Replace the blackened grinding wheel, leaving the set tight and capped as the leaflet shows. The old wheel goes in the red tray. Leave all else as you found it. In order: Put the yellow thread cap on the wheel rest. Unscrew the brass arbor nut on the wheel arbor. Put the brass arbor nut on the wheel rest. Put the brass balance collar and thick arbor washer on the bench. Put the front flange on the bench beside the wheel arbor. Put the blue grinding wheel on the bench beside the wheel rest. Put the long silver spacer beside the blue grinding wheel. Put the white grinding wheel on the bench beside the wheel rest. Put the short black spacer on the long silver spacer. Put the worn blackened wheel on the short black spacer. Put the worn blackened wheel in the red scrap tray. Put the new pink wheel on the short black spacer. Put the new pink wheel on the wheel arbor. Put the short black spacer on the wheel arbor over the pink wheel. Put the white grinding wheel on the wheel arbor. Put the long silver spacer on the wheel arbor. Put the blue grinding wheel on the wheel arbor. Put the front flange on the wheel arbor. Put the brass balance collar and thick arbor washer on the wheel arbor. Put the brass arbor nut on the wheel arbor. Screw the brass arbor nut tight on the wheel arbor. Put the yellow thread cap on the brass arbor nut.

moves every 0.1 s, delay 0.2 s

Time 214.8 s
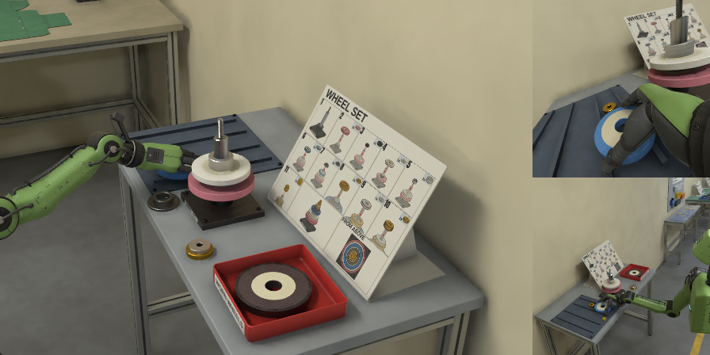C530 R451724655526564572596490475096t515483621i521600626m504610624r487607621e361715578

Rt500533506i499489502m500488502r501496501
Rt500531505i499491501m500488502r501493502
Ri499494501m501485502r501496501
Rt499527504i499496501r502493502
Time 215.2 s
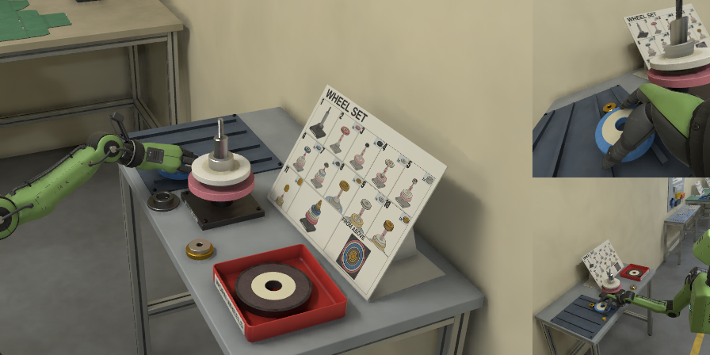C530 R451724655526564572596490475096t516489623i521593628m503612623r487609620e361715578

Rt498526504m501483503
Rm501482503r502492502
R500498500
R500495500501501500500
R499490501502501500500t497526504i499499500r502492502
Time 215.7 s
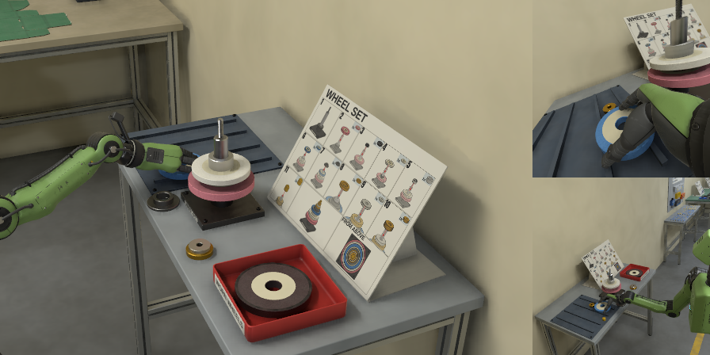C530 R451724655526564572596490475096t516490624i522591628m503613623r487610620e361715578

R499486501502501499500
R499482500502501499500
R499478500i499503500r502491502
R500472500500502500500
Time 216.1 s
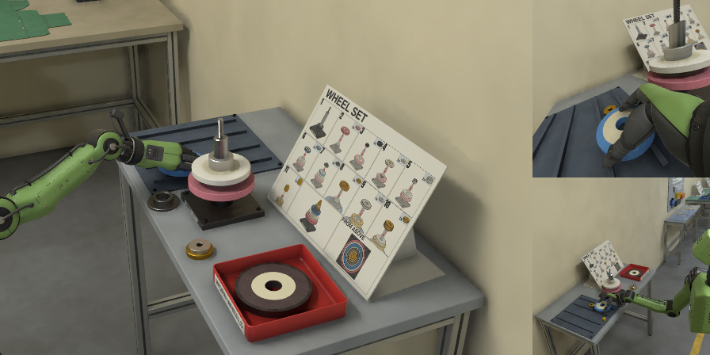C530 R451722655526563573596490474096t515489623i521588629m503613623r486610620e362715577

R500467501
R499465501500502500500
R499464500500502500500
R499464500500502500500t498525503i499499500m502482502
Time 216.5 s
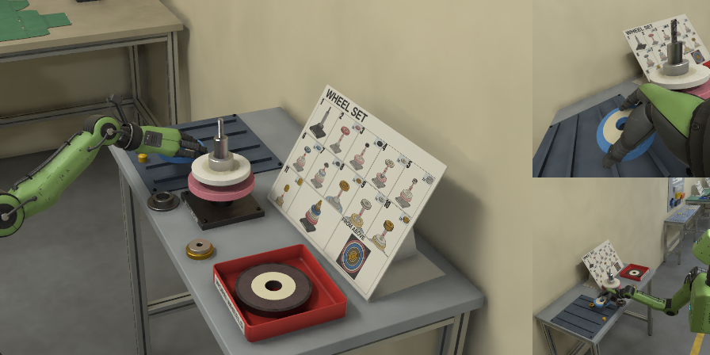C530 R451711655528562573595490472096t515489624i521590628m503613623r486610620e365713579

R499463500500502500500
R499463500500502500500
R500462500500502500500
R502457497500503500500
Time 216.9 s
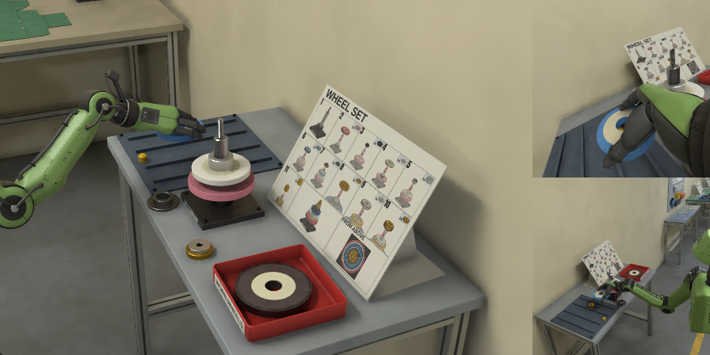C530 R451697655531562572594490468096t514490623i521590628m503613623r486610620e370710582

R506449492500505499500
R513448482500507499500i499500500r503490503
R521454471499511500500
R528466461500513500500
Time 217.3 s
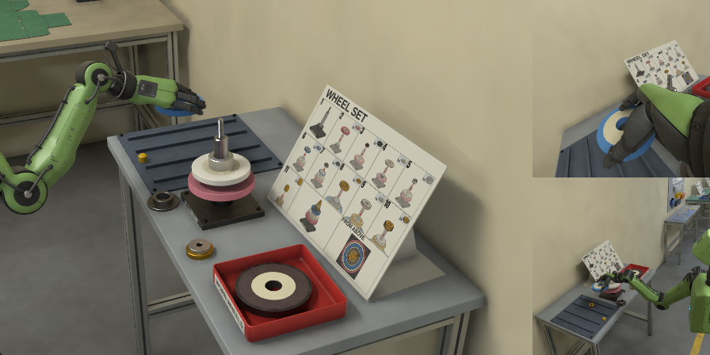C530 R452679654534562571593490464096t514490623i521590628m503613623r486610620e377703587

R533479455500515500500r502489503
R535490451500515500500
R536493449500515500500
R532502454500513500500
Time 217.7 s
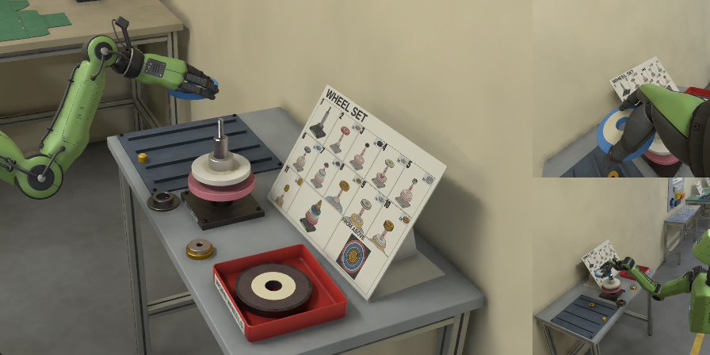C530 R463665639546562564585490448096t514490623i521590628m503613623r486610620e387693583

R526515463500510500500
R517527475t499524504m502482503r503488503
R507533487
R500532495500499499500
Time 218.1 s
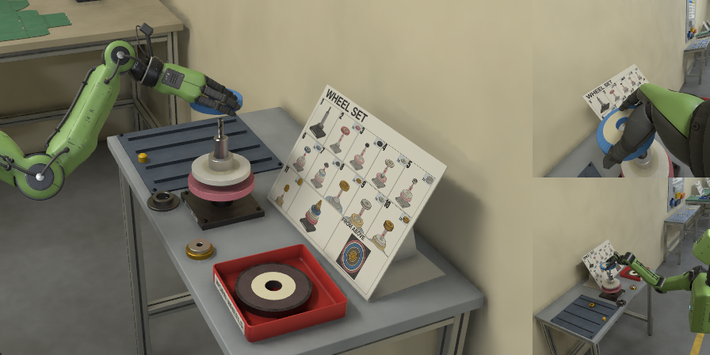C530 R477666621557562554574491434096t514490623i521590628m503613623r486610620e391688571

R498527499500498500500
R499517500
R499508501
hold
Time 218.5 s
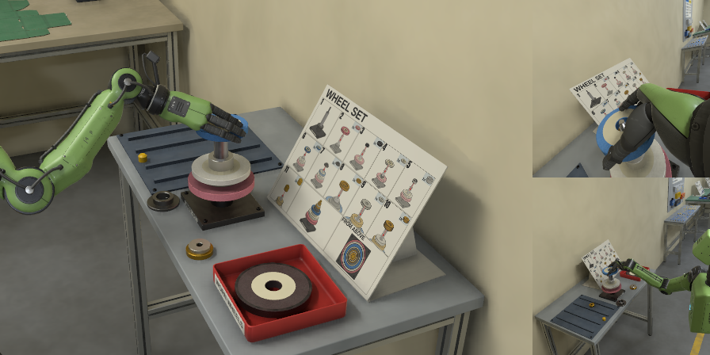C530 R479679617557562554574490433096t514488623i520590628m504612624r487609620e387692565

hold
R499498500
hold
hold
R498499500501500499500
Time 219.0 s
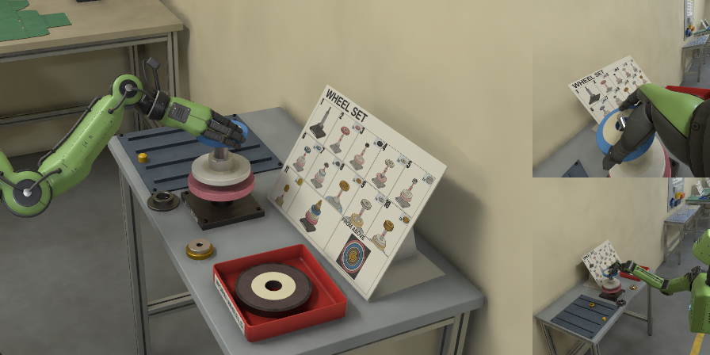C530 R479682618557562554574490434096t514488623i520590628m504612624r487609621e386693564

R497500501502499498500t499525504i499501500r502488503
R497502501502499498500
R498503500
R499505500501499499500
R499506500
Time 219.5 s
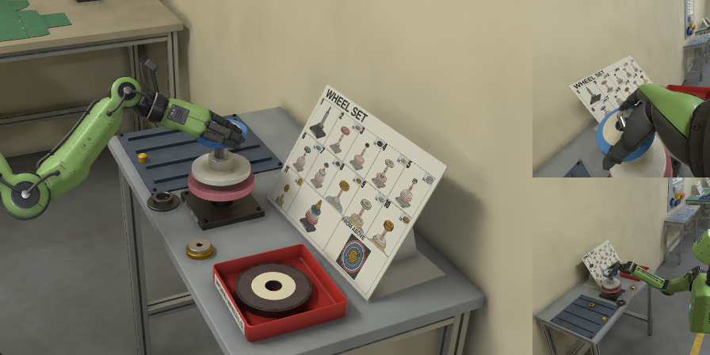C530 R479682618557560556575490434096t514488623i520591628m504612624r487609621e386694563

R499504500
hold
hold
R499506500500499500500
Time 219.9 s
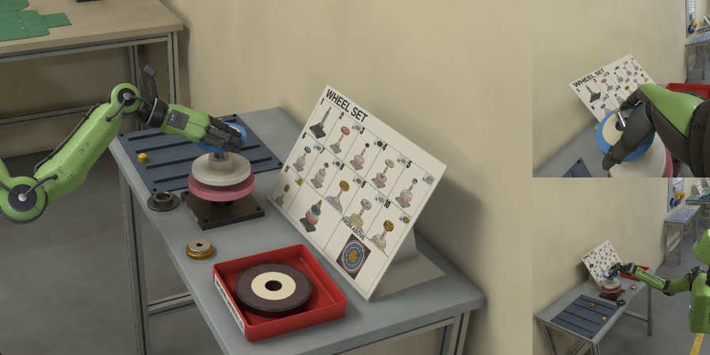C530 R478685618557559557575490435096t515488623i520591628m504611624r487609621e384695561

R499513500t498524504i500501500r502487503
R499518500500498500500
R500518500500498500500
R499514500500498500500
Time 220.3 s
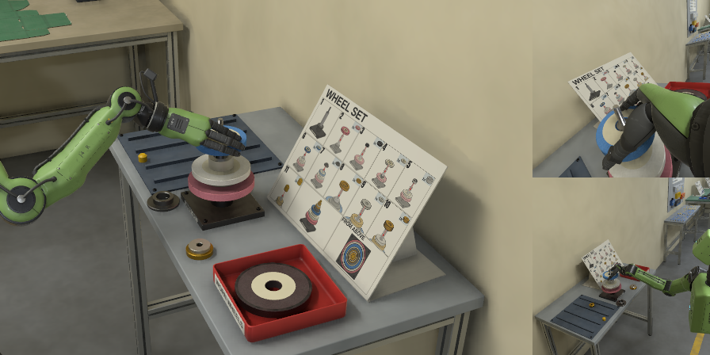C530 R478687618557559558576490435096t515488623i520591628m504611624r487609621e384696560

R499509500
hold
hold
hold
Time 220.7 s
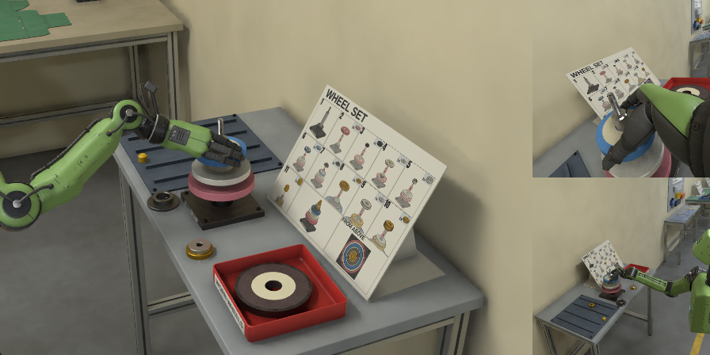C530 R478694618555559559577490437096t515488623i520591628m504611624r487608621e382697559

hold
R500500500t498518504m501488502r501490503
Rt499506502m500496501r501497501
Rt500499500m500501500r500501500
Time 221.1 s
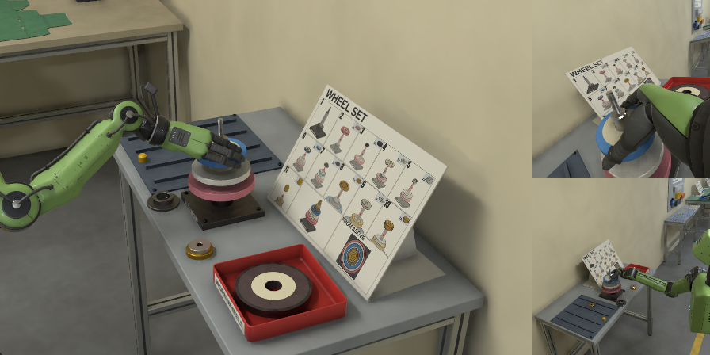C530 R478694618555559559577491437096t515488623i520591628m504611624r487608621e381697559

R499500501t500499500i500502500m500502499r500502498
Rt501499500i500504499m500503498r500503498
Rt500498499i500506498m500504497r500504497
Rt500489494i500520492m500509492r501510493
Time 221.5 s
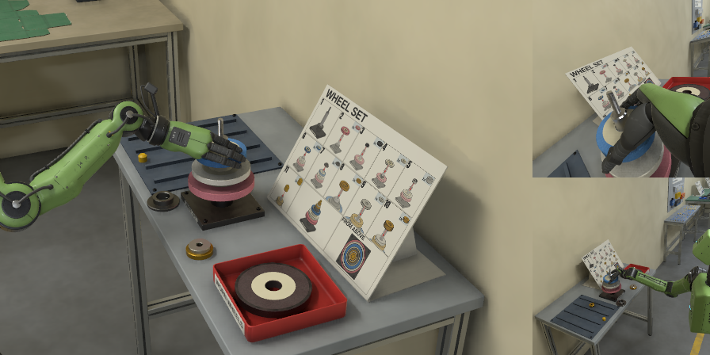C530 R478694618555559559577491437096t514485622i520591628m504613624r486610620e381697559

Rt499490494i500523491r501509494
Rt499494496i501518492m500503497r501504497
Ri501510494m500498501
R500500500t499499499r500499501
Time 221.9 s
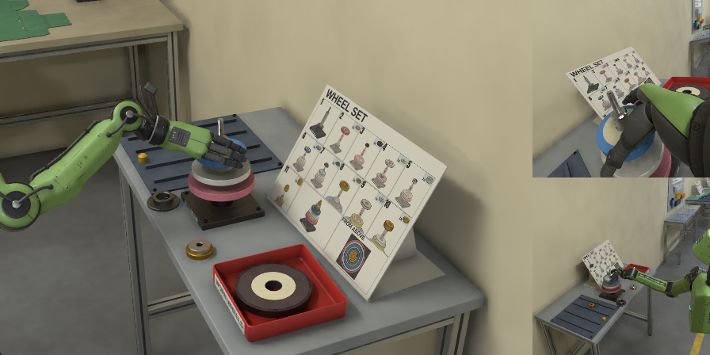C530 R478694618555559559577491437096t514475617i520611621m504622616r487620613e381697559

Rt501500499
R500498500m500499501
R500490500500501500500
R500479500500502500500
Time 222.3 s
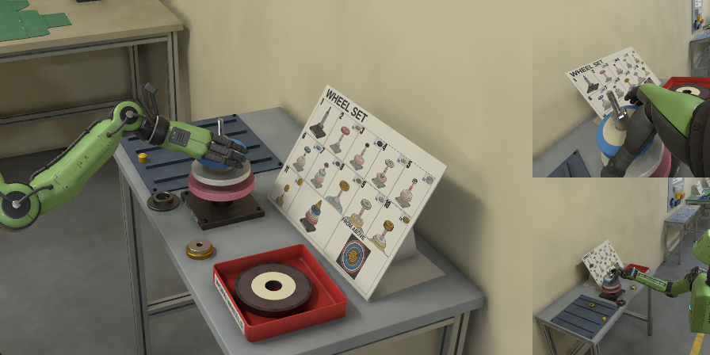C530 R478694618555559559577491437096t514475616i521617617m504619618r487619614e381698559

R499469501500503500500
R499462501500504500500
R499460500499504500500
R500459500499503500500
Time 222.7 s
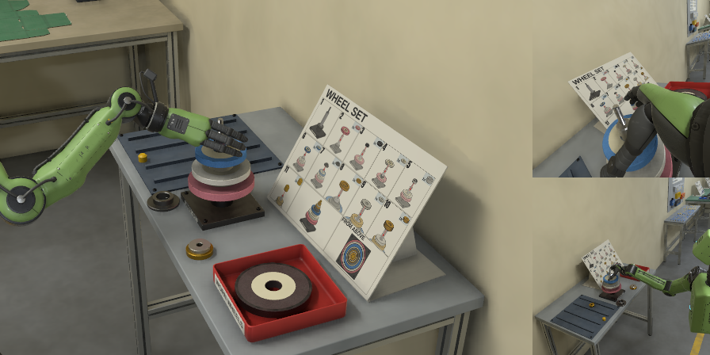C530 R478685618557559557575491435096t515476616i521617617m504619618r487619614e384695561

R500459500500502500500
R499457501500502500500
R496450503499501501500
R490449506497499503500
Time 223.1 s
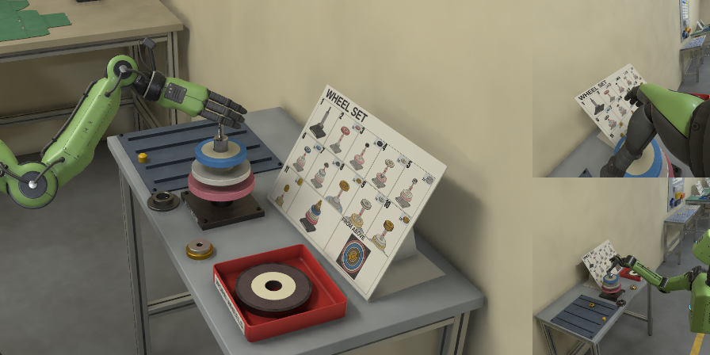C530 R478668618560559554572490432096t515476616i521617617m504619618r487619614e390690567

R477472512492496507500
R466504517489493511500
R462531516488492511500
R464545511490493510500
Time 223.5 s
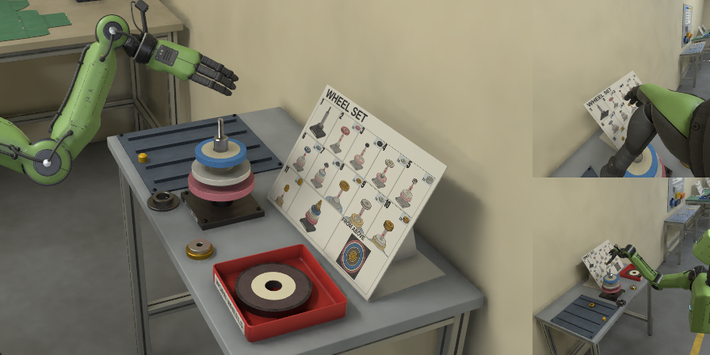C530 R471653621553567552575491435096t515476616i521617617m504619618r487619614e395681577

R465550507491494510500
R464550505491495510500
R464549503492495510500
R465551501493495509500
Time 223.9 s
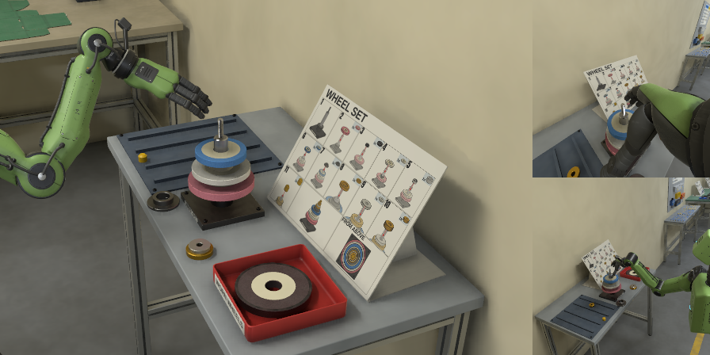C530 R456672625538581545582493443096t515476616i521617617m504619618r487619614e390690578

R469553499494495508500
R474556498495495507500
R481556498496495505500
R487553499497495503500
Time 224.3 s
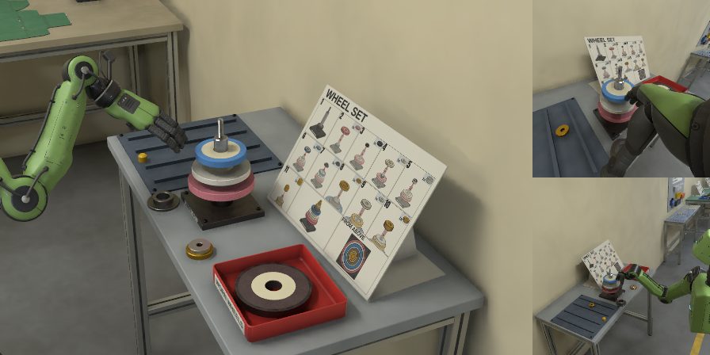C530 R442693625525588539586498449096t515476616i521617617m504619618r487619614e380701574

R493541499499496502500
R497528500
R499514501500499500500
R500505501500499500500
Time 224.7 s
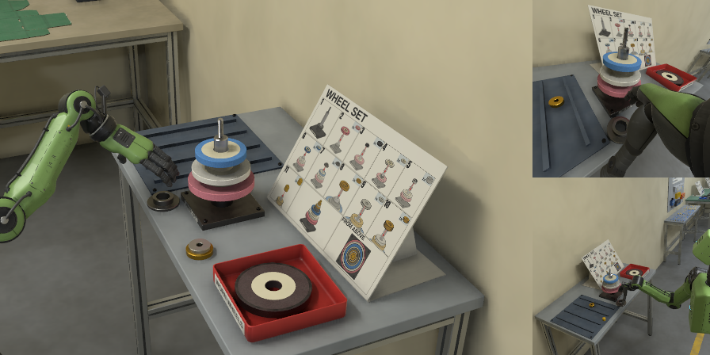C530 R437713624519591538589500455096t515476616i521617617m504619618r487619614e369710566

hold
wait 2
Rt500501501i499499502m500492501r500498501
Rt501504503i497495504m500464500r499481503
Rt502508505i495491506m501436480r501439492
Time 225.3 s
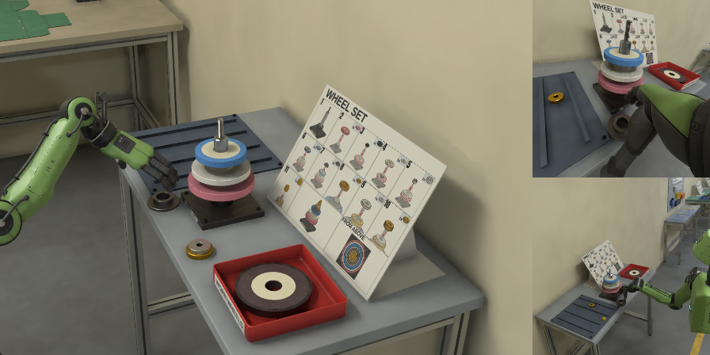C530 R437715624519591538590500456096t515476616i521617617m504618619r487619614e367711565

Rt502510505i495490505m502438459r502427464
Rt501508504i497492503m503464462r503447449
Rt499505502m502488476r502481462
Rm501497491r501497487
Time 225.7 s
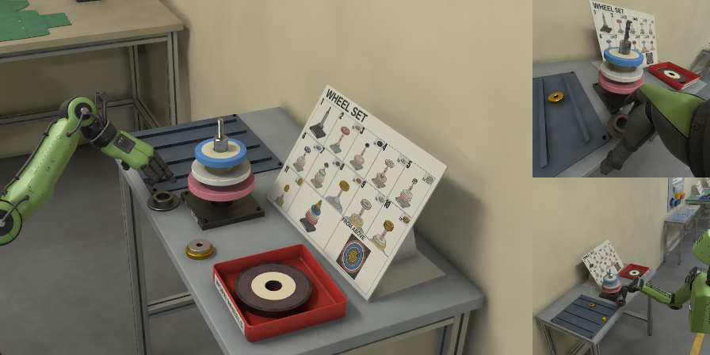C530 R437715624519591538590500456079t517484621i516608623m505549590r489548594e367711565

Rm500499495r500500495
Rr500500497
R500501500t499510502i499488502
R503503498500501500500t499517502i499481502
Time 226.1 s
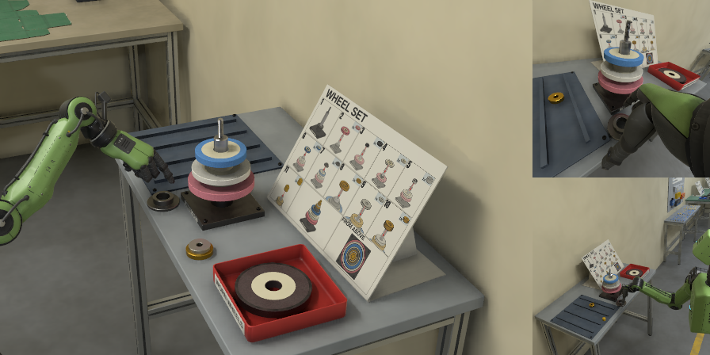C530 R437715624519591538590500456071t516488623i515605623m506543575r490540568e367711565

R505505496500502500500t500516501
R506506496500502500500t500511500i500495500
R506506496500502500500t500503500i500497500
R506506496t500504500i501496500
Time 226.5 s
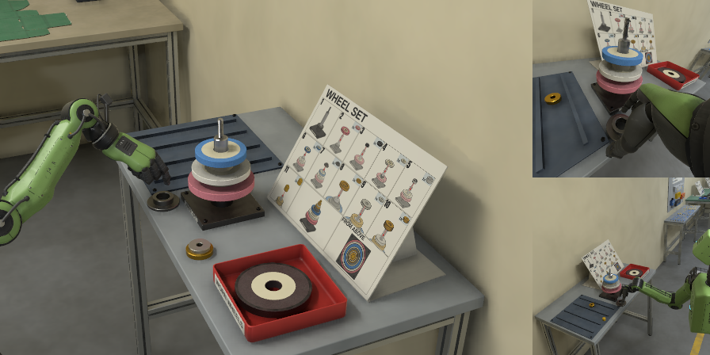C530 R438717623520591538589500454046t515504625i515587625m506543574r490540566e368710564

R506506496500502500500t500511500i501488500m500500498r500500498
R506506496t500506500i500495500m500500499r500500499
R506505496500502500500t500498500i500503500m500500501r500500501
R506506495m500500501
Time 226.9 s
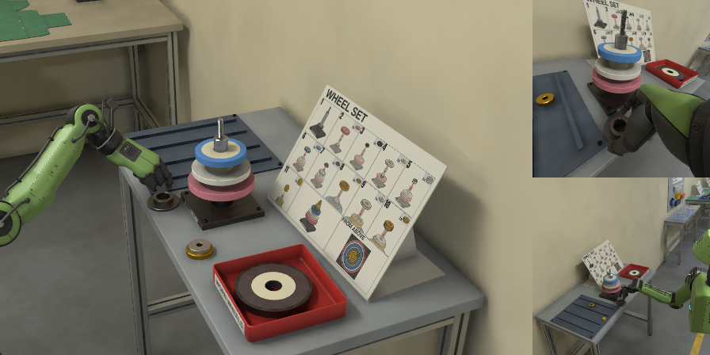C530 R441719621520591537588500452035t515512625i515580626m506544573r490540565e368710563

R506507495500502500500r500500501
R506509496
R504511497500500500500
R502512498500499500500
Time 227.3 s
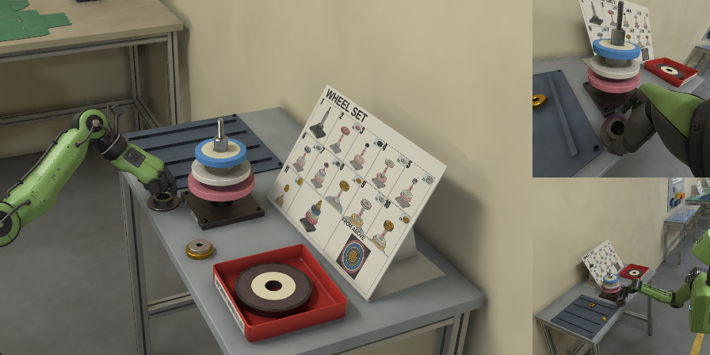C530 R443722620521591537586500450041t515508625i515585626m506544574r490540566e368710562

R500511500500498500500
R500507500
hold
hold
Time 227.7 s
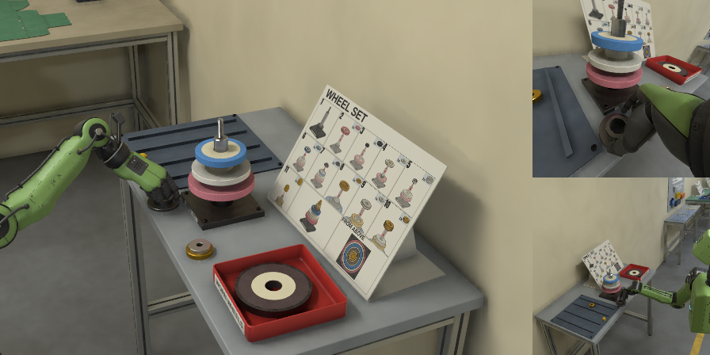C530 R444727619520591537587500451042t515508625i515585626m506544574r490540566e367710561

hold
Rt500509500i500491500
Rt500512500i500488500
Ri500488500
Rt500510500i500489500
Rt500502499i500495499
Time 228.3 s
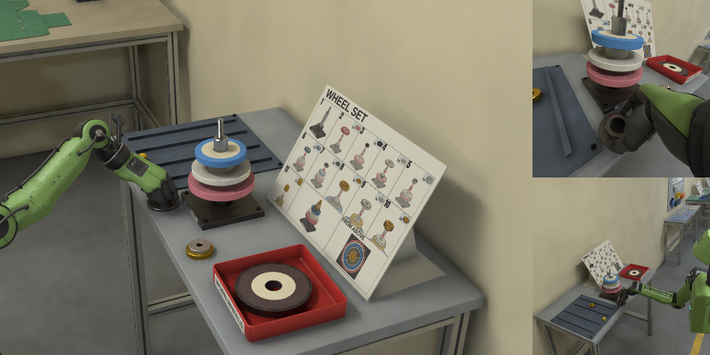C530 R444727619521591537587500451031t515514625i515578626m506544574r490540566e366711561

Rt501511498i501487497m500500498r500500497
Rt502520495i503478494m500500497
Rt502522495i503478494m500500497r500500497
R499497500t502524494i503476494m500500497r500500497
R499492500500501500500m500500497r500500497
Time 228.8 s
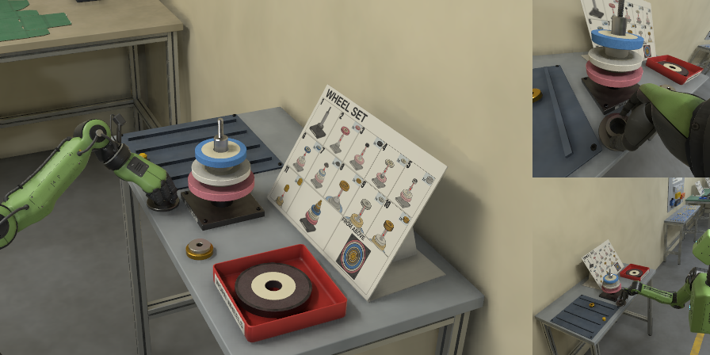C530 R444727619521591537587500451026t515517624i515574625m506543572r490540564e366710561

R499482499499502500500t502524495m500500497r500500497
R497473497498502500500m500500497r500501497
R494460496497502499500
R494447496497502498500m500500497r500501497
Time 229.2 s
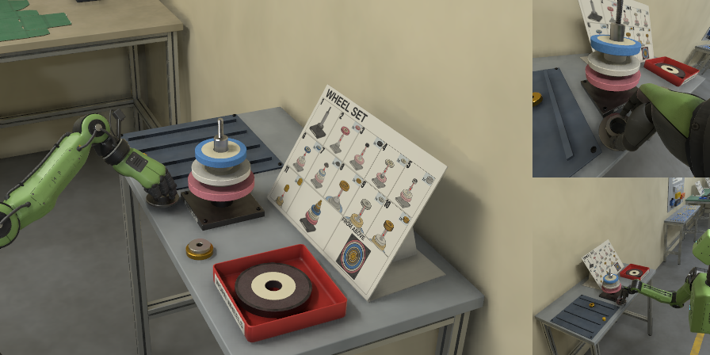C530 R444723619521591535586500450026t515518624i515574625m506544568r490540560e368710561

R497438499498502497500
R501434502499501497500m500500497r500501498
R508434505501500496500
R515436507502500495500
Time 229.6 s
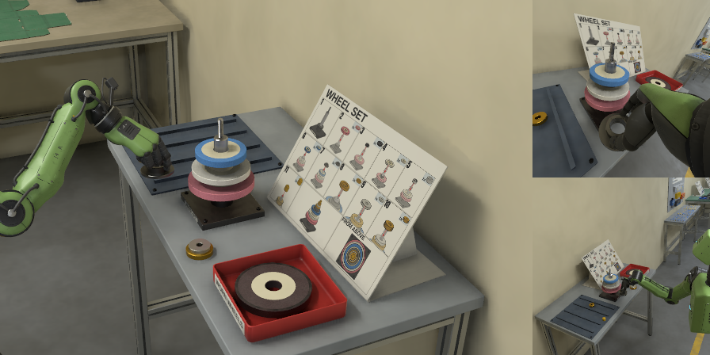C530 R443701617525591532585495447026t515517624i515574625m506544565r490542557e375705565

R525440507503500496500m500501499r500501499
R533444506503500497500
R544454503503501499500
R553467498502503501500
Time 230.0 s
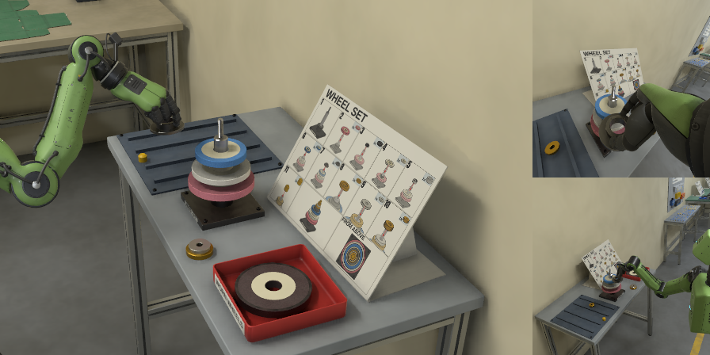C530 R451676620530589534584492447027t515517624i515573625m506544563r490543556e387694575

R555487491501504504500
R551506485500505506500
R535522486500505506500
R516530492500504503500
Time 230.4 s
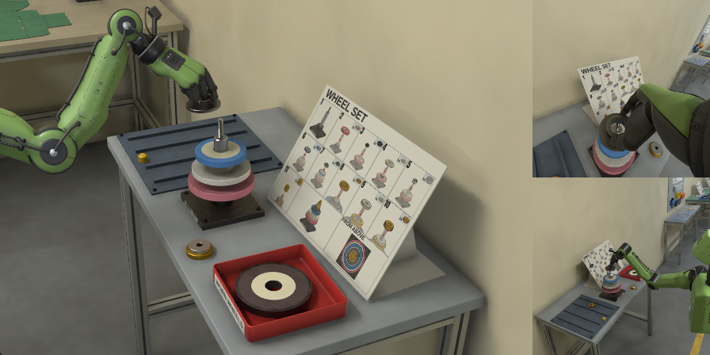C530 R472665619527590535583497444027t515517624i515573625m506545563r490543555e397678584

R503530497500503500500
R499525499500502499500
R499516499
hold
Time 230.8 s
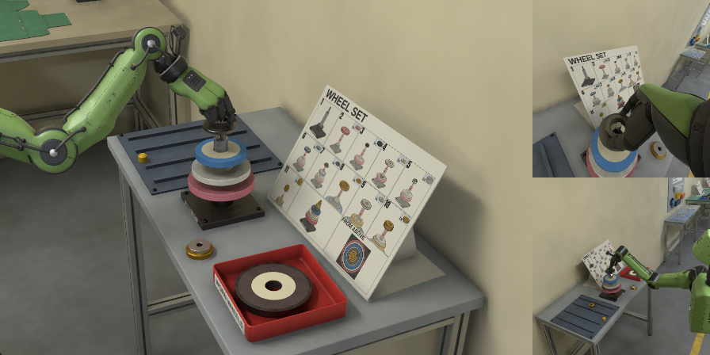C530 R478677616525591533580500439027t515517624i515574625m506545563r490543555e397678583

hold
hold
hold
hold
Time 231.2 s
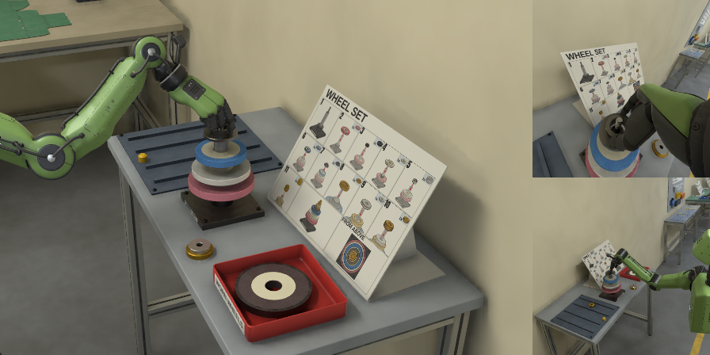C530 R478680616526591533579500439027t515517624i515574625m506545563r490543555e396681581

R500502500501501499500
R500504499502502499500
R499507499
R499507500501501500500
hold
